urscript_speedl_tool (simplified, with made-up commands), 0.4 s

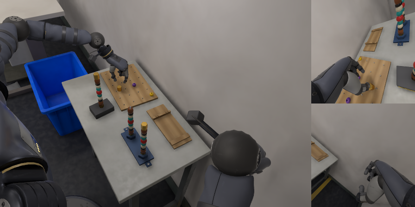R 216 510 266, 0 100 0, 78 0 62, 21, tips 16 22 106, 17 73 107, 6 44 74, -10 40 66, -22 39 59. L -130 791 871, 0 100 -4, -98 1 20, 20, tips 15 -23 125, 15 -71 126, 6 -44 74, -10 -40 66, -22 -39 59. Base. Camera 895, 5 74 67, 100 -6 0

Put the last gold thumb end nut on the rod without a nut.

right: speedl(in_tool([0.000, 0.000, 0.000, 0.00, 0.00, 0.00]), a=5)
right: rq_move(199)
right: set_thumb([0.000, 0.000, 0.000])
right: set_index([0.000, 0.000, 0.000])
right: set_middle([0.000, 0.000, 0.000])
right: set_ring([0.000, 0.000, 0.000])
right: set_little([0.000, 0.000, 0.000])
left: speedl(in_tool([-0.042, 0.024, 0.076, -0.02, -0.07, 0.04]), a=5)
left: rq_move(202)
left: set_thumb([0.000, 0.000, 0.000])
left: set_index([0.000, 0.000, 0.000])
left: set_middle([0.000, 0.000, 0.000])
left: set_ring([0.000, 0.000, 0.000])
left: set_little([0.000, 0.000, 0.000])
set_base([0.000, 0.000, 0.000])
